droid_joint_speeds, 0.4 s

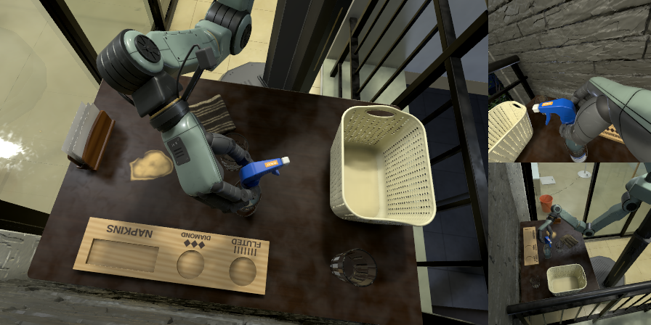R joints -34 28 99 52 -96 10, 416 488 940, -62 35 -70, 49 87 0, 27, tips 19 32 148, 28 78 150, 5 79 150, -17 73 146. Torso joints 538. Base. Camera 519 597 1401, -22 -29 -93, -87 49 6

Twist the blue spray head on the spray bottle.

[-0.10, -0.28, 0.52, -0.50, 0.27, 0.61, 0.89, 0.000, 0.000, 0.000, 0.000, 0.000, 0.000, 0.000, 0.000, 0.000, 0.000, 0.000, 0.000, 0.000, 0.000, 0.000, 0.000]
